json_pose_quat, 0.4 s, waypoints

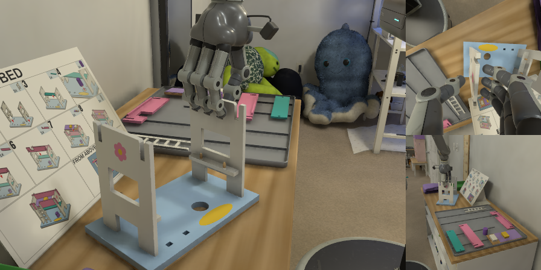R 511 299 204, 5 6 -100, 52 85 8, 35, tips 0 -30 176, 30 28 178, 0 28 178, -30 28 178. Base. Camera 415 998 429, 16 -91 -39, -98 -18 1
{"arm": {"position": [0.511, 0.299, 0.204], "rotation": [0.015, 0.269, 0.962, 0.036], "gripper": 0.035, "thumb": [0.000, -0.030, 0.176], "index": [0.030, 0.028, 0.178], "middle": [0.000, 0.028, 0.178], "ring": [-0.030, 0.028, 0.178]}, "base": [0.000, 0.000, 0.000]}

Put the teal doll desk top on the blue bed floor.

{"arm": {"position": [0.508, 0.288, 0.232], "rotation": [0.011, 0.302, 0.953, 0.037], "gripper": 0.039, "thumb": [0.000, -0.032, 0.176], "index": [0.030, 0.030, 0.178], "middle": [0.000, 0.030, 0.178], "ring": [-0.030, 0.030, 0.178]}}
